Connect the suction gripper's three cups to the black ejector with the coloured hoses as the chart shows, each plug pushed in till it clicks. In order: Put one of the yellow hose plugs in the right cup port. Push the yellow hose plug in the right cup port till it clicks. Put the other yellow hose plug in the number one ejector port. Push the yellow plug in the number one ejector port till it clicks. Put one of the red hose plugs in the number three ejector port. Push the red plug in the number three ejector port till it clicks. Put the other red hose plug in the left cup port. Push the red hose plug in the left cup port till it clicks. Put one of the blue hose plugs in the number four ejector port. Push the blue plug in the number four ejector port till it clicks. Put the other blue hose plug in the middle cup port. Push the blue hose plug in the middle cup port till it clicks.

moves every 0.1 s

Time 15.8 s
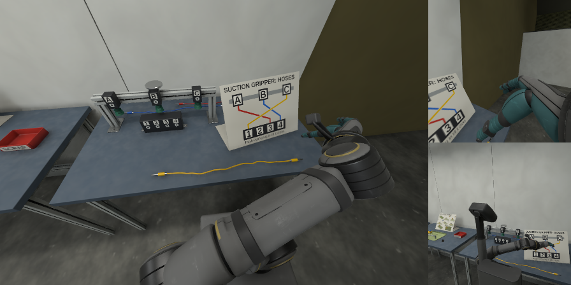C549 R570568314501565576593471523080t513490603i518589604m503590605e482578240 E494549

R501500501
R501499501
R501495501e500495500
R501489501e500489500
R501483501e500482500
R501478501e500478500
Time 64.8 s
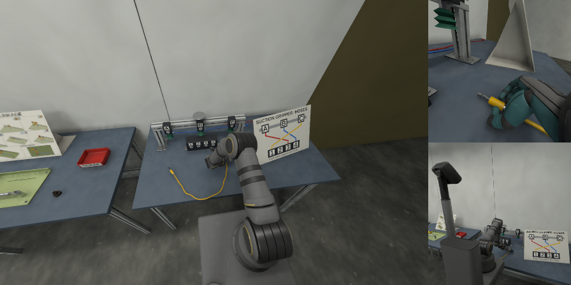C549 R518698381495582556600501509010t515523590i515555591m505537563e520593321 E491549

R501501500t499498500i500496500
Ri500496500
Ri500496500
Ri500496500
Ri500496500
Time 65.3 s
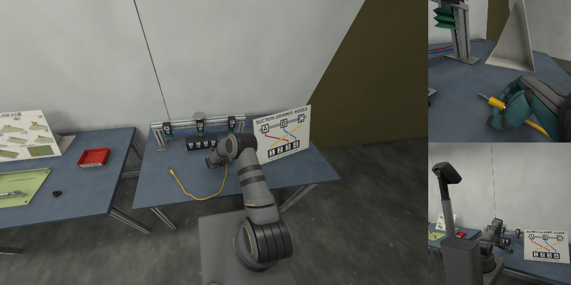C549 R519698381495582556600500509008t515522590i515549591m505537563e520593321 E491549

Ri500496500
Ri500496500
Ri500496500
Rt500504499i501497498m500500499
Rt500509497i501494495m500500497
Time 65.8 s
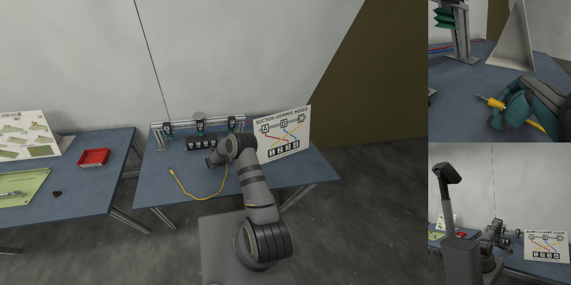C549 R518699381495583556600501509005t515523590i516545591m505537562e520593321 E491549

Rt501513495i502491493
Rm500500497
R501500500t500511495i502488494m500500497
hold
Ri502488493m500500498
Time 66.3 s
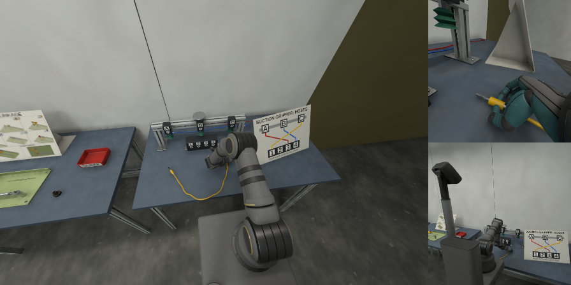C549 R518699381495583556600501509003t515526590i516546592m505538558e520593321 E491549

Rm500500498
R501499500
R500499500m500500498
hold
Rt501506497i502491495m500500498
Rt500503499i501494497m500500498
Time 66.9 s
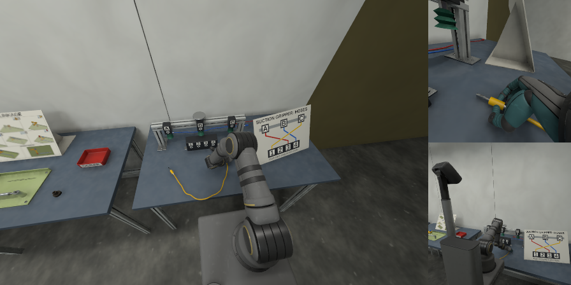C549 R518698381495583556600501509003t515526590i516546592m505538554e520593321 E491549

Rm500500498
R501499500t500503498i501493496
R502496500e504498500
R502491501e505494499
R504484501501499500500e506488497
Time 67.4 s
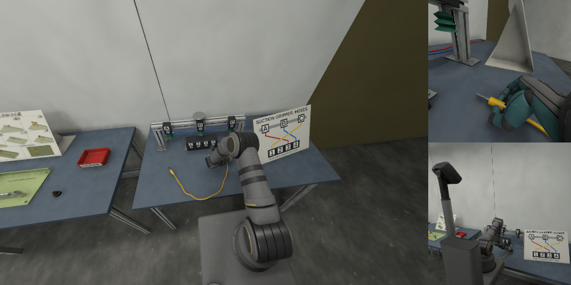C549 R519696381495583556600500509004t515525591i515546592m505538553e521592321 E491549

R505477501502499499500
R507468502502499499500
R509460503501499499500
R511453504500498499500
R511450505499498498500
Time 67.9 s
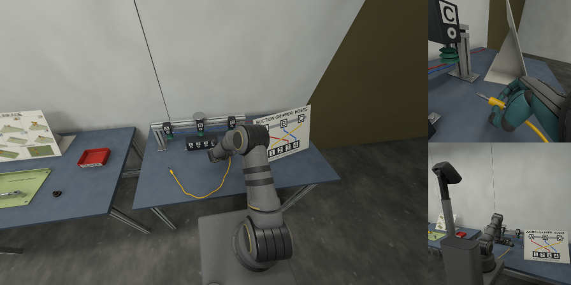C549 R522682382495581558599499511004t515525591i515546592m505538553e524580315 E491549

R512450509497498497500
R513453513494498497500t500505498i502492495
R513460517493499497500t500503498i502493496
R512467519492499497500
R510477520492499497500
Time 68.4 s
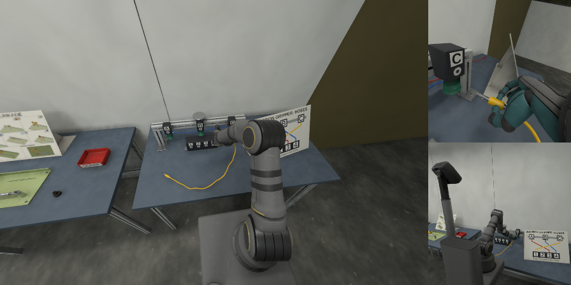C549 R528661388497587549599495514004t515525591i517546592m505538553e529570308 E491549

R509485520492499498500
R506492516494499498500
R504495512496499499500
R503497507498499499500t500504498i500492495
Rt500503498
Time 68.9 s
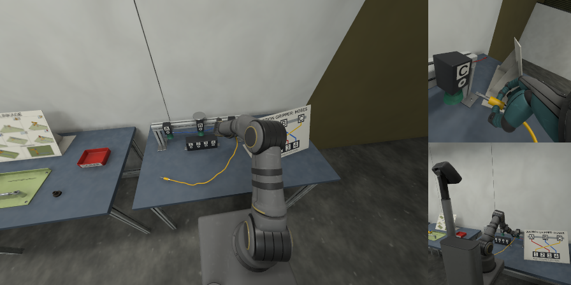C549 R530658394499591542599494516004t515525591i517546592m505538553e531572310 E491549

Ri500493496
hold
hold
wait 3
R500499502
R500500505501500501500
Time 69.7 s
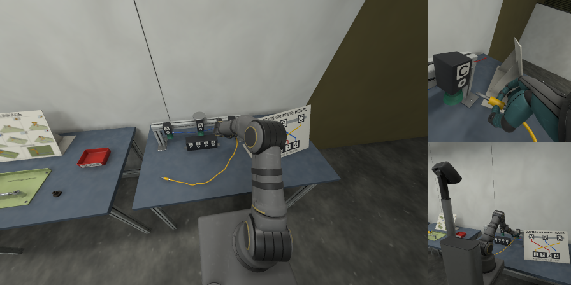C549 R530658394499590543599494516004t515525591i517546592m505538553e531572310 E491549

R499500509502500501500
R499500511504500501500
R499500513504500501500
R500501513504500501500
R500501511503500500500
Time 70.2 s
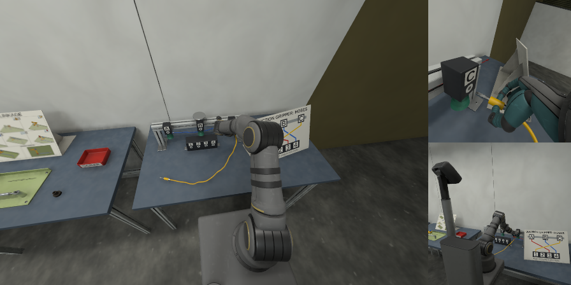C549 R530658399497588547599495515004t515525591i517546592m505538553e531574312 E491549

R500500507503500500500
R500500504
hold
hold
hold
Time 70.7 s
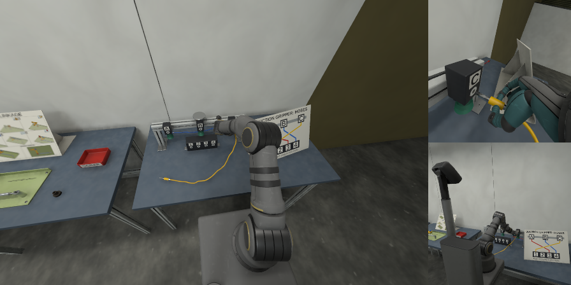C549 R530658402497587549599494515004t515525591i517546592m505538553e530576313 E491549

hold
hold
R501500501
R501500503
R501500504
R500500505
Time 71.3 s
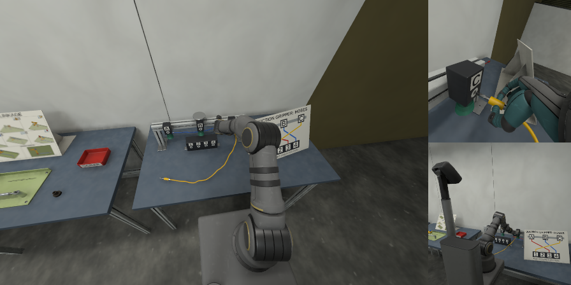C549 R530658403498587549599494515004t515525591i517546592m505538553e530576313 E491549

R499501506t501503498
R499500506
R499499504
R500498503
hold
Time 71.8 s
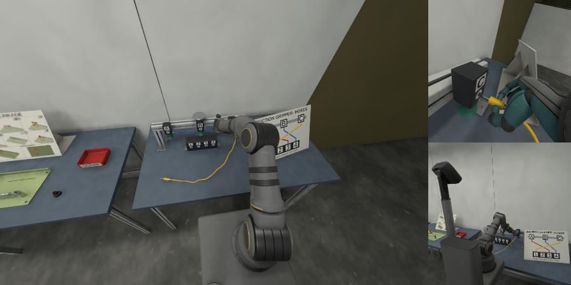C549 R529658405497587549599494515004t516525591i517546592m505538553e530578314 E491549

hold
R500500500
hold
hold
hold
Rt501505498i501492495
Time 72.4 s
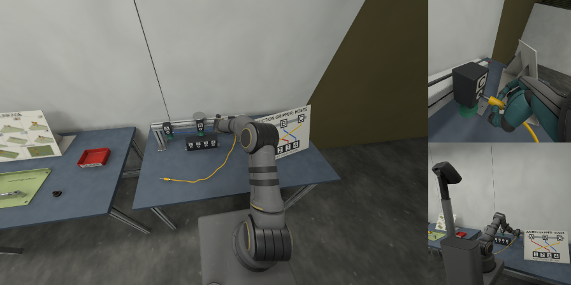C549 R529658405498587549599494515004t516525591i517546592m505538553e530578314 E491549

Rt501508496i501489493
R500499502
R500499503t501509496
R500500505
R501501506
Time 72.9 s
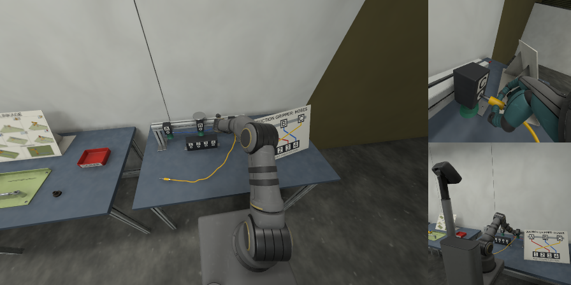C549 R529658406498587549599494515004t516525591i517546592m505538553e530579315 E491549

R500500506t502511494i502487491
R498498507t502513494i502485490
R498498508t503515492i503484488
R499500509t503517491i504482487
Rt504519489i505481485
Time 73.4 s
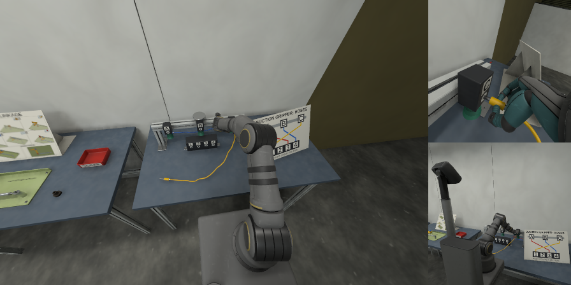C549 R529658408498587549599494515003t515526590i516546591m505538553e529580316 E491549

Rt504520489
Ri505480485
hold
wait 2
R500500502t502511495i503489493
R500500500t500500499i500499500
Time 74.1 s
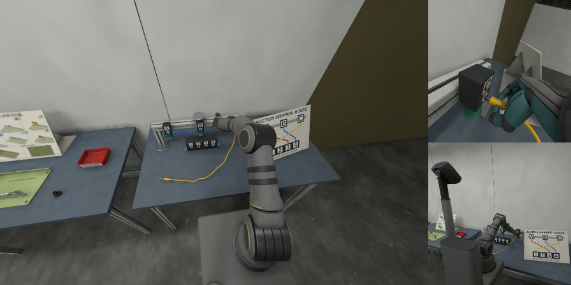C549 R528658408498587549599494515003t515526590i516546592m505538553e529580316 E491549

Rt500499500i500501500
R501500500t500498500i500501500
Rt500498499i500501499
R501500499t500497499i500502499
R501499495502500500500t500497500i500503500
R501499490504500501500
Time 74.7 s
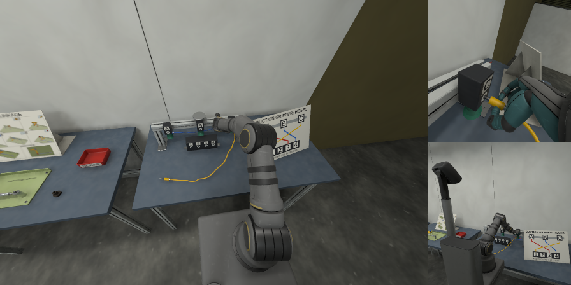C549 R529658407498587550599494515009t515522590i515550591m505538553e529579315 E491549

R502499487505500501500t500500501i499504500m500499503
R502499486504500501500t500503500m500499506
R502499491t500504500m500499507
R501500495501500500500i500501500m500500505
R501500499m500500504
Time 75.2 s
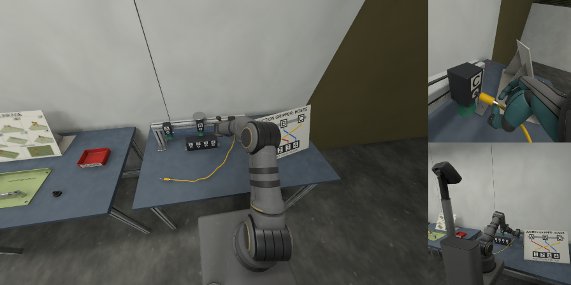C549 R529658402497584554599494515008t515524590i515554592m505536560e529575312 E491549

hold
hold
Rt500504500i500495500
hold
Ri501495500
Rt500502500
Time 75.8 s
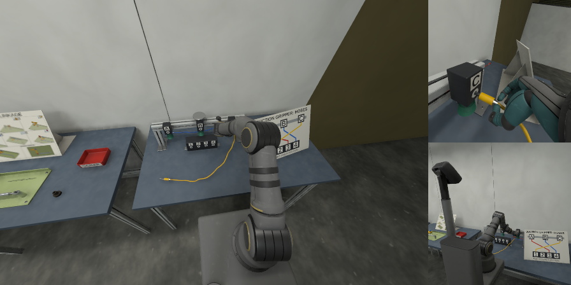C549 R529658402497584555599494515002t515528591i515549592m505536562e529575312 E491549

Rt500497500i500499500
Rt501504497i501494497m500500499
Rt501512493i502487492m500500498
Rt503519488i504483487m500500497
Rt502517491i503485490m500500497
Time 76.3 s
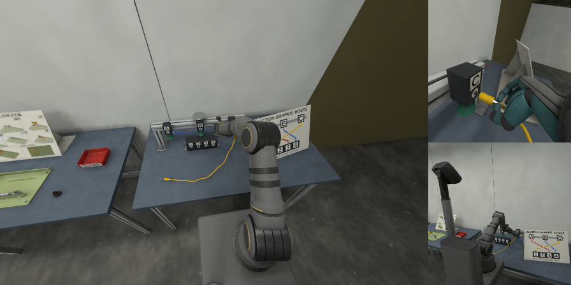C549 R529658402497584555599494515000t515529589i516545590m505536559e529575312 E491549

Rt502516491m500500497
Rt502515492i503486491m500500497
R501500501t502513493i503488493
Rt501510495i502491495m500500497
Rt501507497i501493497
R500500503t501506498i501495498m500500498
R500500504t501505498i501496498m500501498
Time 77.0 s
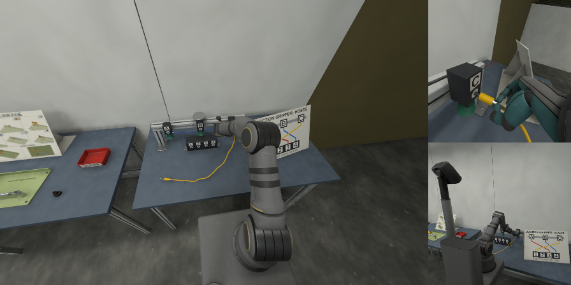C549 R529658402497584555599494515000t514529590i516545592m506536554e529575313 E491549

R499501507t501504499i501497499m500501500
R499501508t501503499m500501501
R499501509i500498499m500500503
R499500511t501503499m500499503
R498500513t501502500m500499503
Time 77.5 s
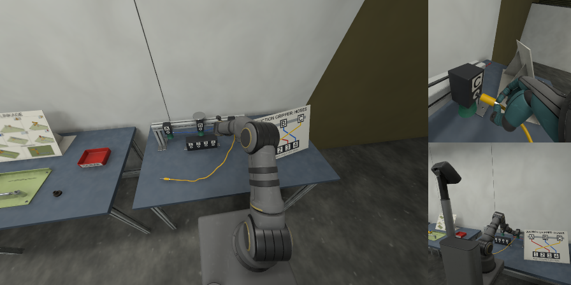C549 R529658404497584554599494515000t513529590i516545591m506537556e529576314 E491549

R498501514m500500503
R498501515t502504499i501497499
R498502513t502505498i501496499m500501500
R498500510m500500498
hold
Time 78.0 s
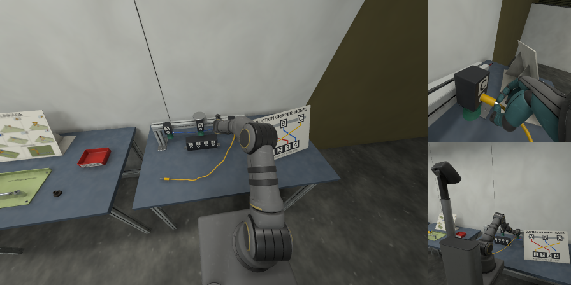C549 R529657407497584555599494515000t513528590i516545591m506537558e529578316 E491549

Rt502506498m500500498
Ri501495499m500500498
Rm500500498
Rm500500498
R499501507m500501498
R499501504
R499501501i500496499
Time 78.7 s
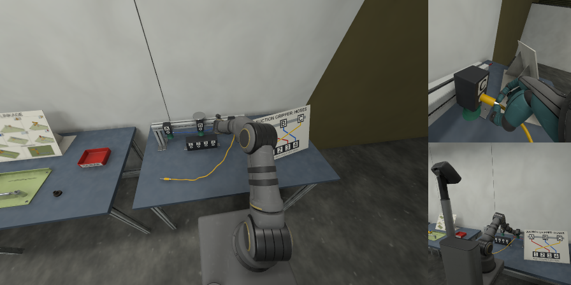C549 R529657407497584555599494515001t514528591i517545591m506538553e529578316 E491549

R500501498t501505498m500500501
R500501497i500497499
R501501497t501503499m500499503
Ri500498499m500499503
Rm500499503
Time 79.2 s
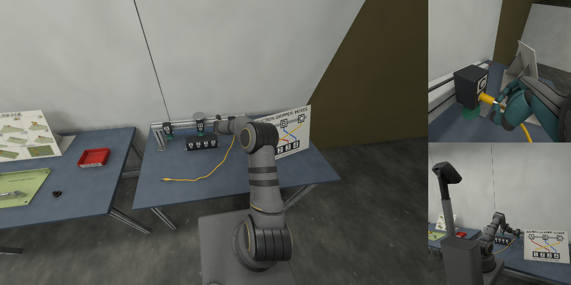C549 R529658405497584555599494515000t515529591i516545592m506537556e529577314 E491549

Rt500502499m500500503
hold
Rt500501500i500500499m500500502
Rt499497500i499505500m500500502
Rt499493501i499511500
Rt499492500i499512500m500500502
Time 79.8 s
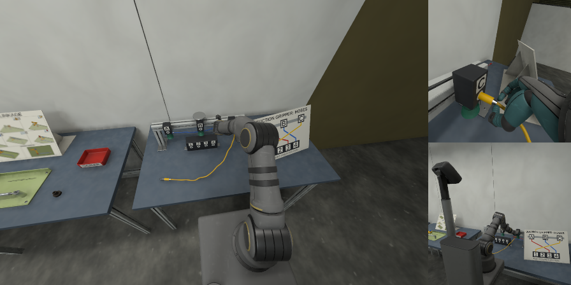C549 R529658405497584554599494515004t515526591i515550592m506537560e529577314 E491549

Ri499509500
Rm500500502
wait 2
R500499500
R500497499
R499495496
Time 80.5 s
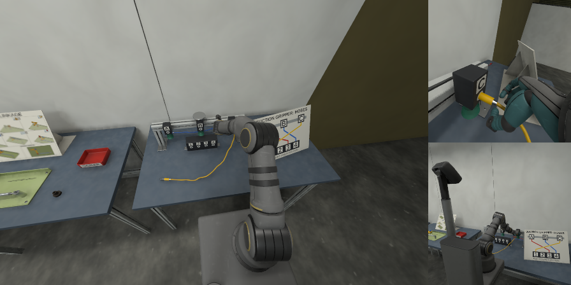C549 R529657405497584555599494515015t514520591i514559592m506537562e529577314 E491549

R497492493500498500500
R492491488500496500500
R486491483500493501500
R479493478499489501500
R471495473499486501500
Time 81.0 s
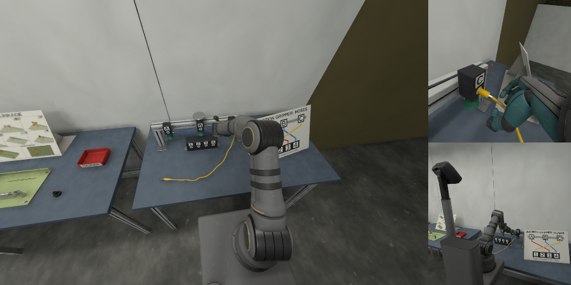C549 R523654399492584554597495523015t514520591i514559592m506537562e529570309 E491549

R464497470499483500500
R459500468499480500500
R456503467499479501500
R456505467499479501500
R455505467499478501500
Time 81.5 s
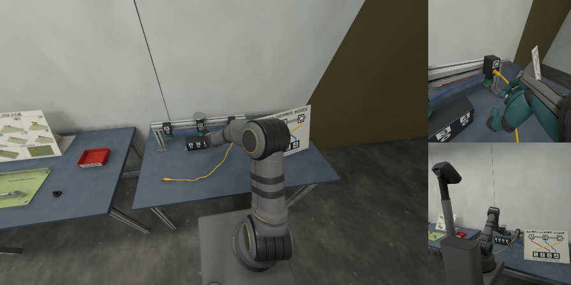C549 R504654384475584548586496551015t514520591i514559592m506537562e526563300 E491549

R455505467499478501500
R455504467499478501500
R455504467499478501500
R455504468499478501500
R455504468499479501500e497498496
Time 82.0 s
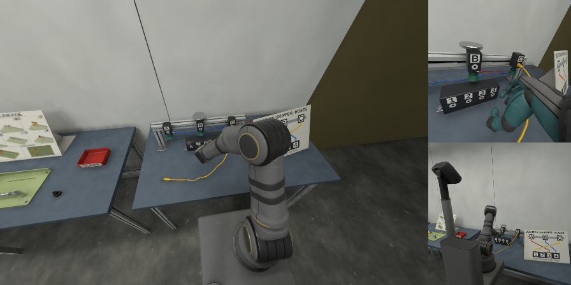C549 R482656369460584536562497578015t514520591i514559592m506537562e523559295 E491549

R455504468499479501500
R455505468498478501500
R454505468498478501500
R454505468499478501500
R456507470499480501500
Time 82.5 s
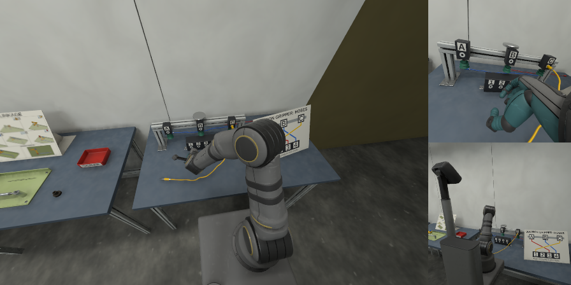C549 R460659353450584518533499595015t514520591i514559592m506537562e521560295 E491549

R460512473499481501500
R465520478499484501500
R470529482500487501500
R475537488500491501500
R482544493500495501500
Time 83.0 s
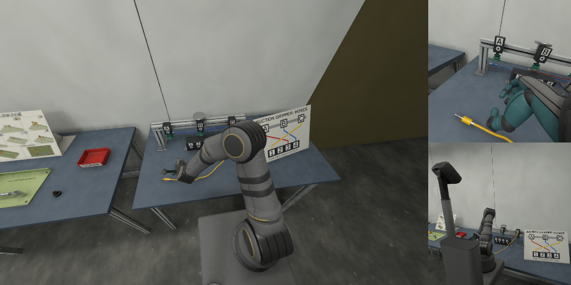C549 R444669343446584505509500600015t514520591i514559592m506537562e515568303 E491549

R487545497
R492541499500499501500e489537524
R495532500
R497523501
R499514500
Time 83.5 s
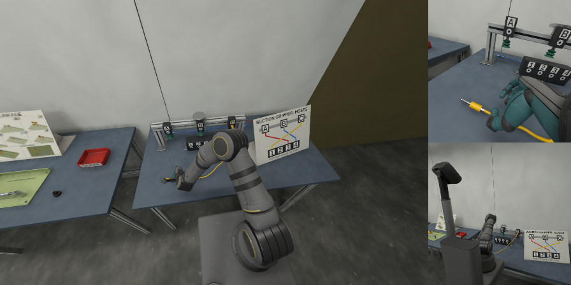C549 R440686342445584504507500600015t514520591i514559592m506537562e509583313 E491549

R500507500
hold
hold
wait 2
R494503501
R488508502
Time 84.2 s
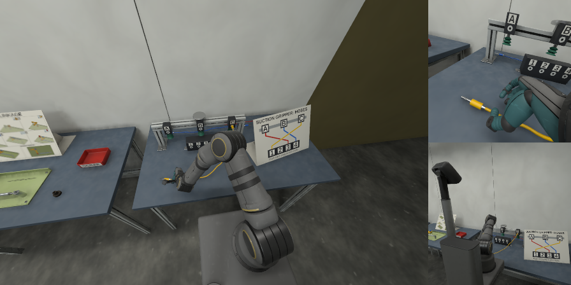C549 R439689342445584504507500600015t514520591i514559592m506537562e508586314 E491549

R480514503499499500500
R476518504
R478519504500498500500
R483518502
R490513501
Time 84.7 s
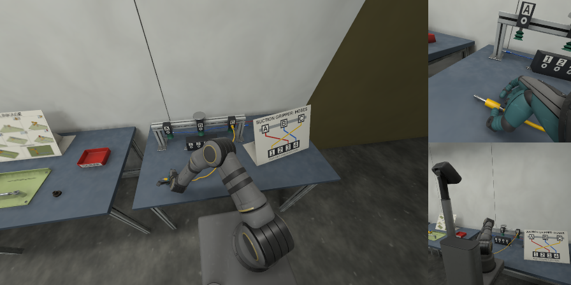C549 R429696343445584502505500600015t514520591i514559592m506537562e501595314 E491549

R495509501
R498505500
R500502500
hold
Rm499500500
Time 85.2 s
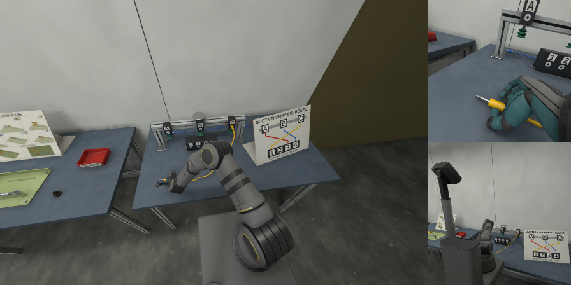C549 R427699344445584503505500600014t515520590i514559591m505537562e500597315 E491549

Rt499499500
Rt500503500i500498500
Rt500505500i500496500
hold
R501500500t499499500i500496500
Ri501496501
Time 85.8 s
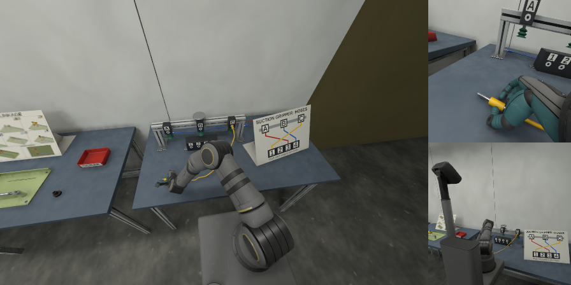C549 R427699344445584502505500600011t515523590i515555591m505537562e500597315 E491549

Ri501496501
Ri500495500
Ri500495500
R501499500i500495500
Ri501495500
